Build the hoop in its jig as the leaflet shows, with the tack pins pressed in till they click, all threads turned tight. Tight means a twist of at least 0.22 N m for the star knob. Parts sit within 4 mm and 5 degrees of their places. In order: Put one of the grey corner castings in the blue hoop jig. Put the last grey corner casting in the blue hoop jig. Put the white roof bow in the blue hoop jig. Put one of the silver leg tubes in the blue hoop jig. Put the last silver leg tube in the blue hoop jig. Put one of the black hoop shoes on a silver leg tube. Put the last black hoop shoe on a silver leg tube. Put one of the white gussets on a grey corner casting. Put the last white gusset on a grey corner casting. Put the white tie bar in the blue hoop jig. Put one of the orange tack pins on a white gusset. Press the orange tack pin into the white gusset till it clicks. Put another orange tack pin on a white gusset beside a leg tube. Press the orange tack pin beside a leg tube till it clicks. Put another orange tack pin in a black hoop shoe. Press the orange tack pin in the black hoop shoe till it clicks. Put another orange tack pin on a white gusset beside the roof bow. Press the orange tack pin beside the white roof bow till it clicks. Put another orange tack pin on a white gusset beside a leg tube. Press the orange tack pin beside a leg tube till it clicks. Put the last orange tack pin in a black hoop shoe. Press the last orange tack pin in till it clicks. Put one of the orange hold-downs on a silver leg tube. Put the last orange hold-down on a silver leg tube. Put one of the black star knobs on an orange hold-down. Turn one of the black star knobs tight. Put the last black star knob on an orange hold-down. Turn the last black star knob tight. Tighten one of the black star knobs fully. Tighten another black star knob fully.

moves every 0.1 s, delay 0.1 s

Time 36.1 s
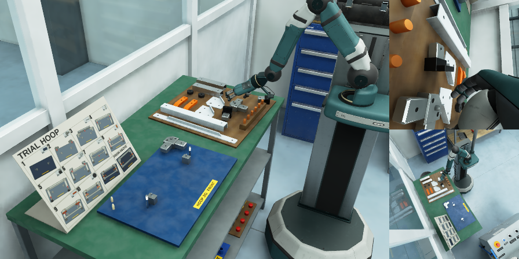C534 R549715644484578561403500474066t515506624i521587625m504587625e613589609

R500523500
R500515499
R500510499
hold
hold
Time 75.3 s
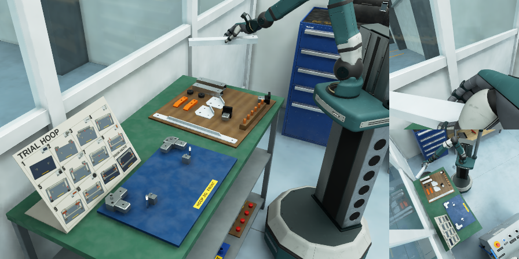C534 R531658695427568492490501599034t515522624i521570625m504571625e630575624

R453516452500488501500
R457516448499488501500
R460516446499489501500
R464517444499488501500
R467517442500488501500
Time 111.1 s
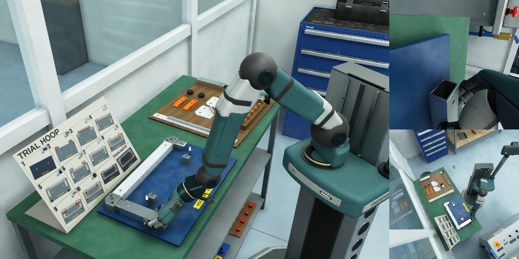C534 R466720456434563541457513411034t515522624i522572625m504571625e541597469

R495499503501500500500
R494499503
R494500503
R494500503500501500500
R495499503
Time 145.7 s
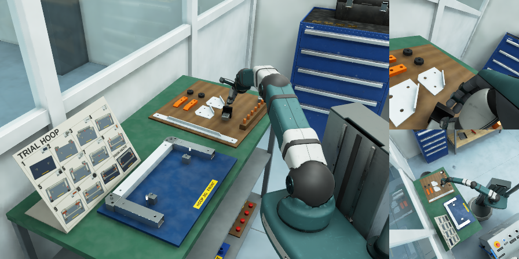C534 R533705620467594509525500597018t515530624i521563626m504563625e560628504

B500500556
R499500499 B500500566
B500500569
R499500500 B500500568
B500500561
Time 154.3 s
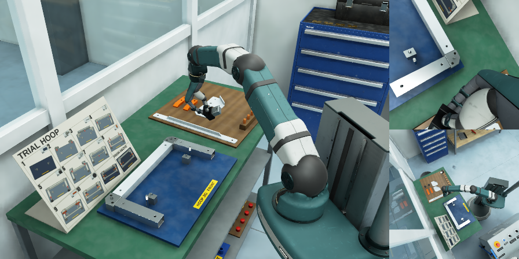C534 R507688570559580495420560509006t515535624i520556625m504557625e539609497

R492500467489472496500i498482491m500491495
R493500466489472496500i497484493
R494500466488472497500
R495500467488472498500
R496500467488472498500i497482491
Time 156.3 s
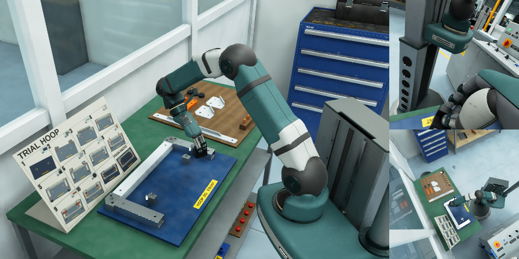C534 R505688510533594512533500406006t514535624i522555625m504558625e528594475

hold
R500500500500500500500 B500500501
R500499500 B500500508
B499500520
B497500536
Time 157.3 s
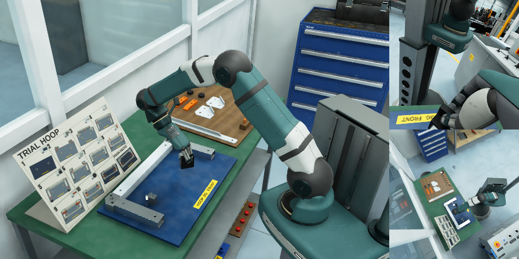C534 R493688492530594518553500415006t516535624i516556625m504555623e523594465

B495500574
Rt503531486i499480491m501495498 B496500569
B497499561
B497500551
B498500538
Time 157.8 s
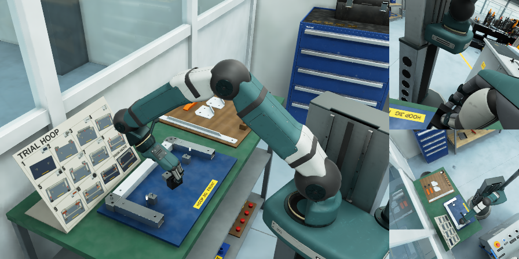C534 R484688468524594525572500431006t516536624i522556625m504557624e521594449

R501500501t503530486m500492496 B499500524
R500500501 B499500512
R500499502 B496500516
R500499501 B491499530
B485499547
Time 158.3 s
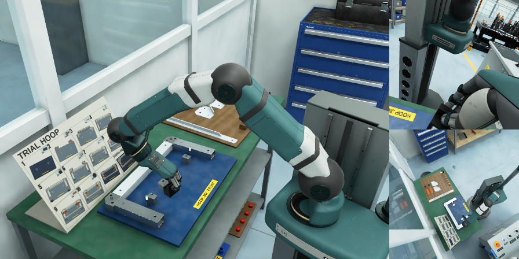C534 R483688460522594527579500438006t516536624i522556625m503557624e522594443

B481499556
R501499499 B480499558
B482499553
B486499542
B492499526
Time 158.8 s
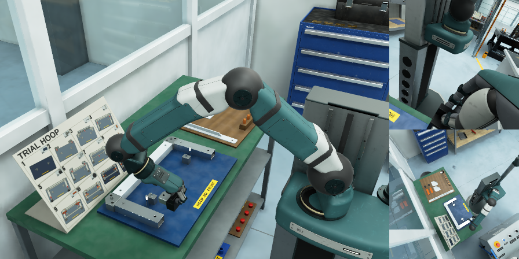C534 R487688446516594531589500454006t516536624i522556625m503557624e527594437

R499500501
hold
hold
hold
hold
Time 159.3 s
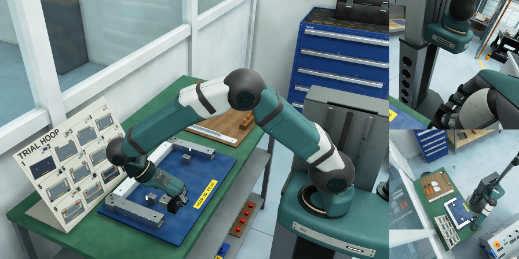C534 R487688445515594531590500456006t516536624i522556625m503557624e528594436

R500499500
Rt502529486i498479490m501493497
hold
hold
R501508501499500501500 B500500500
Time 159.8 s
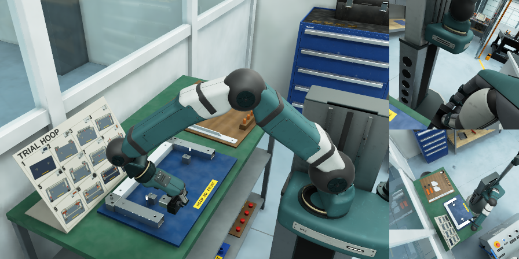C534 R487688445515594531590500457006t515536624i520556625m503557624e528594436

R502519502499499502500
R502528503499499502500
R502533503499499503500
R502536502499499502500
R502536501
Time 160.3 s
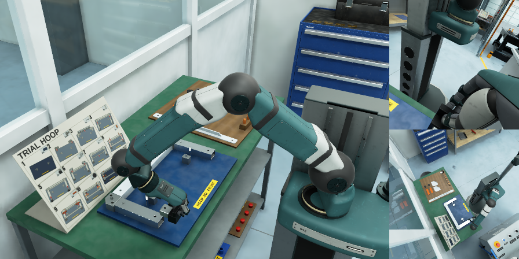C534 R488703446512595530591502458006t515536624i520556625m503557625e524598437

R500529500t503529487i500478489
R500521500
R500513500
R500507500
R500502500
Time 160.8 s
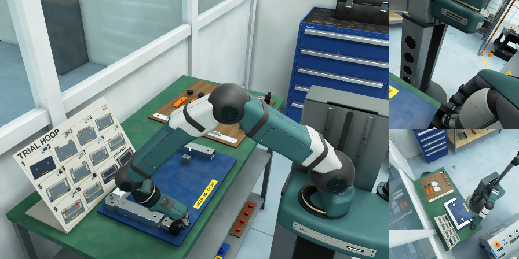C534 R488713446512595529591502458006t515536624i520556625m503557625e520604437

hold
hold
hold
R499500500
R498501501501501501500
R497501502501502501500
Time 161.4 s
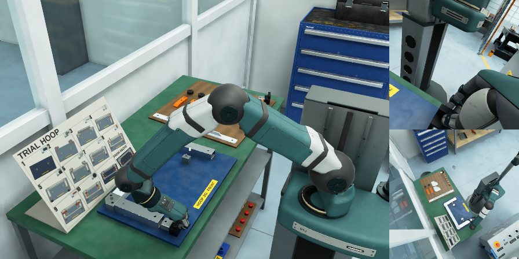C534 R488714446511595530590502457006t515536624i520556625m503557625e520604437

R496500503
R496500503
R495500502
R495499502
R495499502
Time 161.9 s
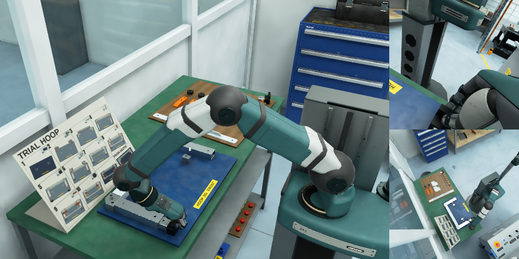C534 R485714447512595530590503456006t515535624i520556625m503557625e518606438

R495500503500500501500
R495500503
R495500502
R495500502500500500500
R495500502
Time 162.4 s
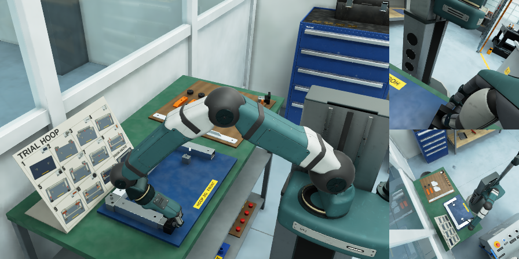C534 R483714449511595529590503456006t514535624i520556625m503557625e518607439

R495499502
R494499502
R494500502500500500500
R495500503
R495500503
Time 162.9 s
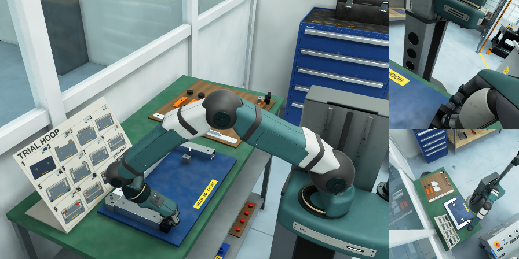C534 R480714450512595529589502455006t514535624i520556625m503557625e516609440

R496499502500500501500
hold
hold
hold
R500500499t501516495i500489496m500496499
Rt499500500i500499500m500499500
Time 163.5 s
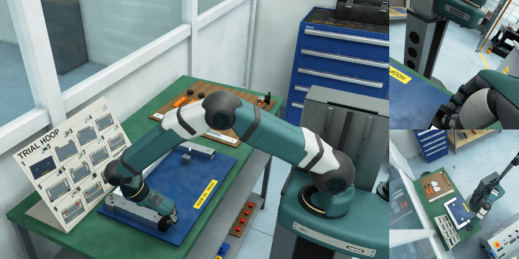C534 R479714451511595528589503455007t514535624i520556625m503557625e516610441

Rt500498500i500502500m500502500
R500500500t500496500i500504500m500504500
Ri500504500m500505500
hold
Ri500503500
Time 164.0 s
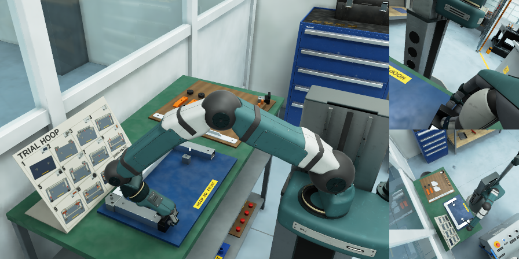C534 R479714451511595528589503455015t514531624i520560625m503562625e516610441

Rt501499500
R500495500i501502500m501500500
R500486500t501500500
R500474499
R500462499
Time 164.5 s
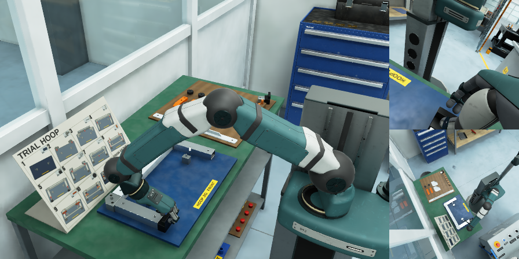C534 R479709450511595528589503455018t515530624i521563625m504563625e518607440

R499462491505504503500
R498473479513511508500m500501500
R497486468517516512500
R497495464517519514500
R498499465516520514500
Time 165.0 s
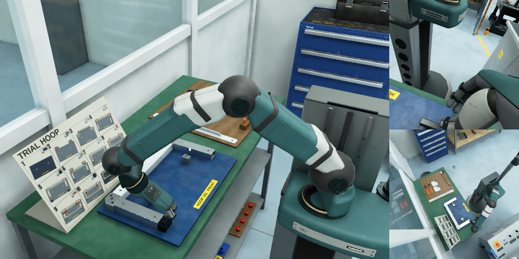C534 R477696439503588547576528442018t515530624i521563625m504564625e526596432

R498500467513521515500
R498501468511522516500
R500501468509524516500
R501501468507525516500
R501500469505525516500
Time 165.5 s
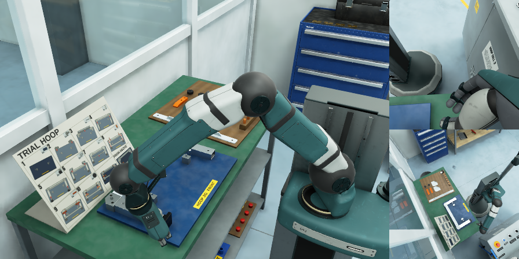C534 R477696421503578562536557426018t515530624i521563625m504564625e534590424

R502500470503525516500
R503499470501526516500
R504499470499526515500
R505499470497526514500
R507500470495526513500
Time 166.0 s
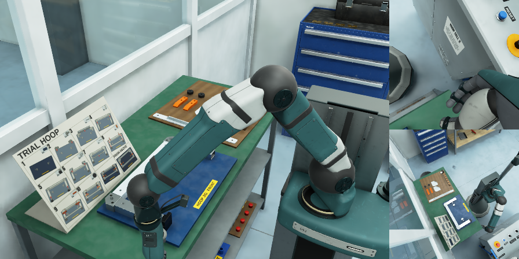C534 R480696404511580559483560421018t515530624i521563625m504564625e542584420

R508499470493526513500
R509499470491526512500
R510499470489526511500
R511499471488526510500
R512499471486525509500
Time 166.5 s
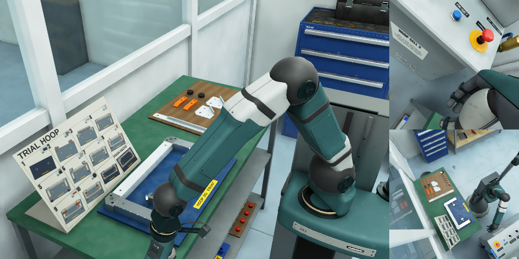C534 R484696390516590540441542430018t515530624i521563625m504564625e550579418

R513499471485524509500
R514499472483524508500
R516499473482523506500
R517500473480522505500
R518501474479521504500
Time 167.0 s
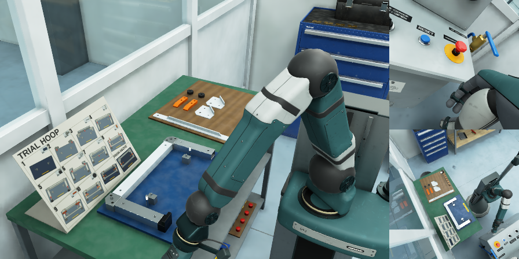C534 R492696374513599501410512457018t515530624i521563625m504564625e560575418

R518500475478520503500
R517500478479518502500
R515501482482514501500
R511501487487509500500
hold
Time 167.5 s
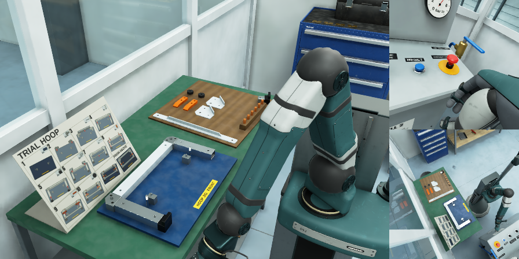C534 R499696363506594467402500481018t515530624i521563625m504564625e563574417

hold
R501500499
R501500499500500500500
B499500500
B496500500
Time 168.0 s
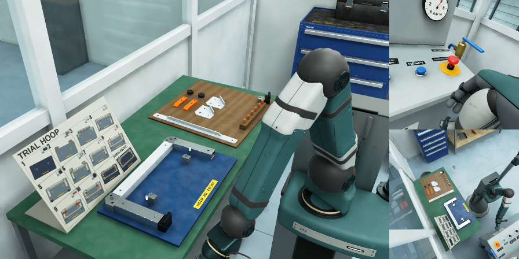C534 R500696362506593464401500483018t515530624i521563625m504564625e563574416

B492500500
R500500501 B488500499
B484500499
B479500499
B475500499
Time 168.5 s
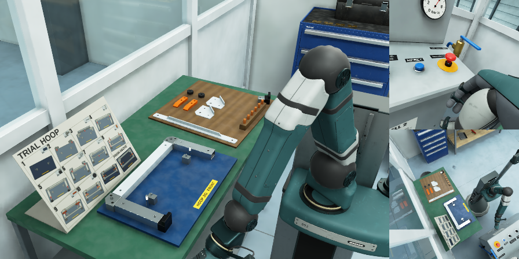C534 R503696368506593464401500483018t515530624i521563625m504564625e566574422

B471500499
B467500499
B463500499
B460500499
B456500500
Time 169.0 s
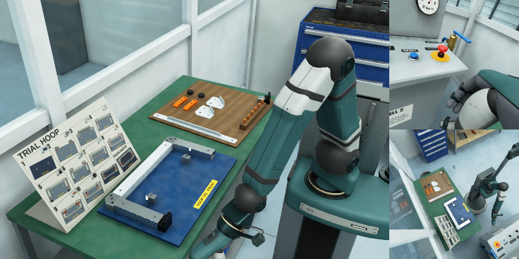C534 R510696382506593464401500483018t515530624i521563625m504564625e572574434

B452500500
B449500500
B446500500
B442500500
B439500500
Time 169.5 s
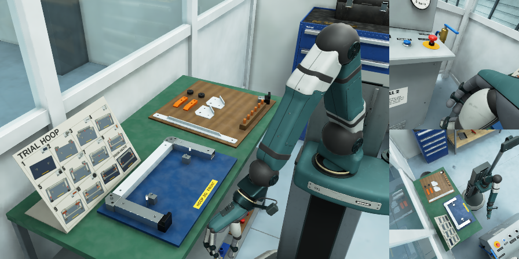C534 R523696408506593464401500483018t515530624i521563625m504564625e586574463

B437500500
B435500500
B432500500
B429500500
B428500500
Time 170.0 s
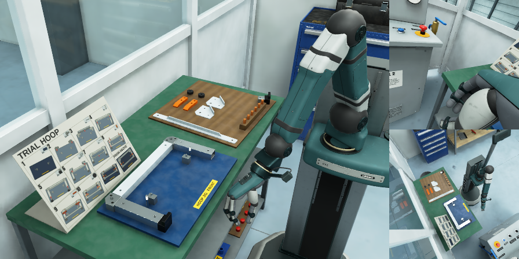C534 R538696440506593464401500483018t515530624i521563625m504564625e601574494

B427500500
B425500500
B423500500
B422500500
B422500500
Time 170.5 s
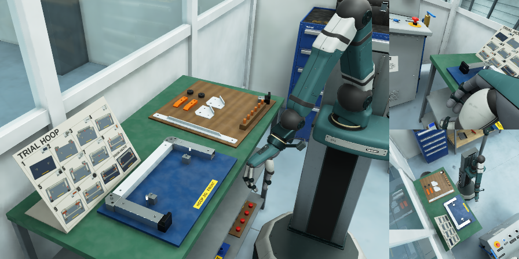C534 R556696475506593464401500483018t515530624i521563625m504564625e618574529

B422500500
B421500500
B421500500
B421500500
B422500500
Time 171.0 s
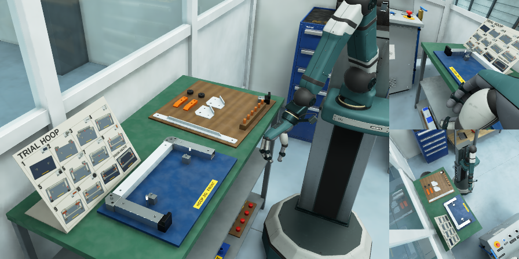C534 R572696508506593464401500483018t515530624i521563625m504564625e633574559

B422500500
B423500500
B424500500
B425500501
B427500501
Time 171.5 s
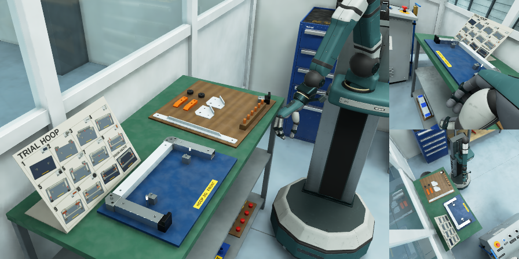C534 R592696548506593464401500483018t515530624i521563625m504564625e654574602

B429500500
B431500500
B432500500
B435500500
B437500500
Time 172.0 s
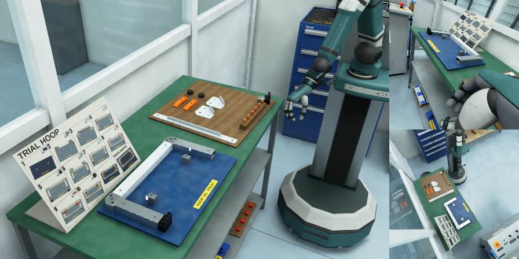C534 R606696577506593464401500483018t515530624i521563625m504564625e667574629

B440500500
B444500500
B447500500
B450500500
B453500500
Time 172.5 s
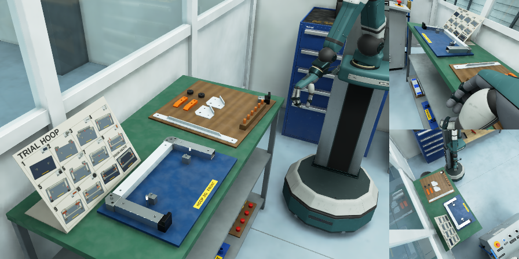C534 R620696607506593464401500483018t515530624i521563625m504564625e683574661

B456500500
B460500500
B464500500
B468500500
B472500500
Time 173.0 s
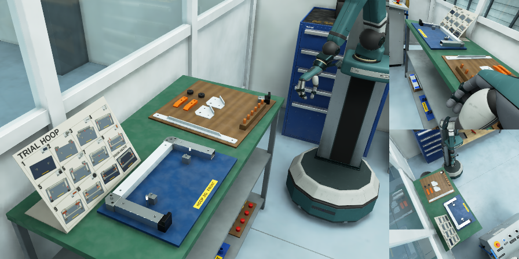C534 R629696623506593464401500483018t515530624i521563625m504564625e690574676

B476500500
B480500500
B484500500
B489500500
B493500500
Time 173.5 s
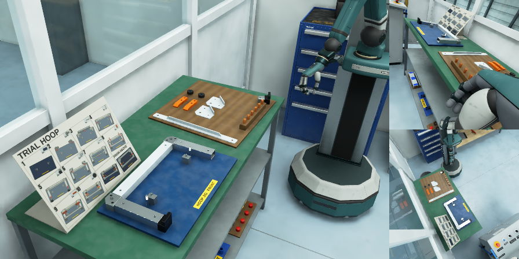C534 R633696633506593464401500483018t515530624i521563625m504564625e696574687

hold
B500500493
B502500480
R499500500 B503500464
B503500450
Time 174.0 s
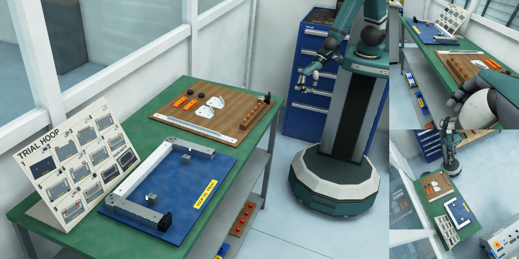C534 R629696639504593464401500488018t515530624i521563625m504564625e695574690

B504500439
R500500501 B505500430
B505500426
B505500424
B505500426
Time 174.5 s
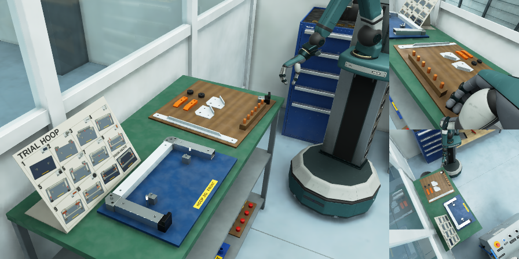C534 R611696665495593464401500513018t515530624i521563625m504564625e687574698

B505500430
B505500439
B504500450
B502500463
R500500500 B501500478
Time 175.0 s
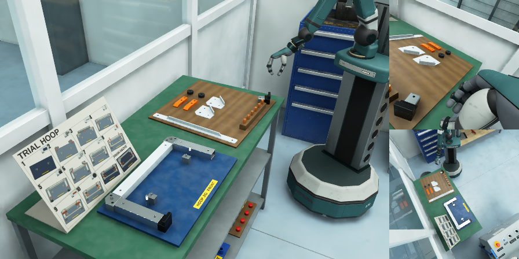C534 R600696689488593466406500533018t515530624i521563625m504564625e682574705

hold
R500500499
hold
hold
hold
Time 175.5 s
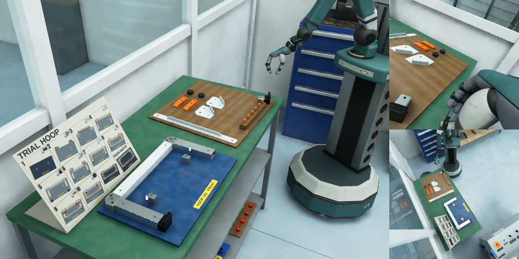C534 R600696690487593466406500535018t515530624i521563625m504564625e681574706

R495503490500498500500
R490507479500495500500
R486511468500493500500
R485512461500491500500
R486512457500490500500
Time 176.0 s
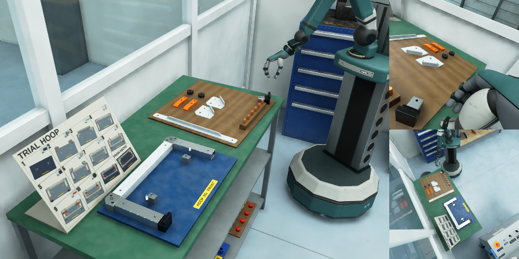C534 R595700678491593465403500526018t515530624i521563625m504564625e674578701

R487512456500491500500
R490510461500492500500
R494508470500494500500
R498504482
hold
